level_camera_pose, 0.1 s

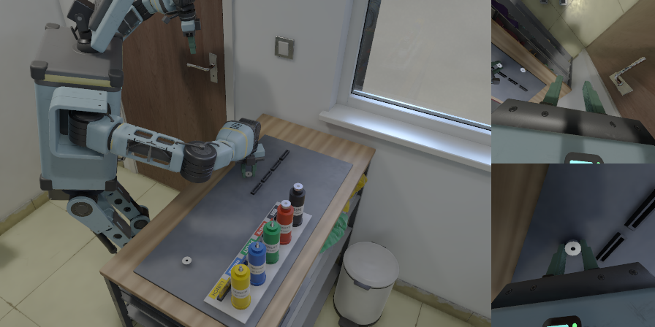R 12 1001 1144, 0 100 0, 98 0 21, 28. L -213 667 1538, 9 100 1, -7 0 100, 39. Base. Camera 1025, 0 64 77, 100 0 0
R503750536500600500598500521028 L447667634509600501493500600039 B500500500

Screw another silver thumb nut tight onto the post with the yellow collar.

R503750536500600500598499521022
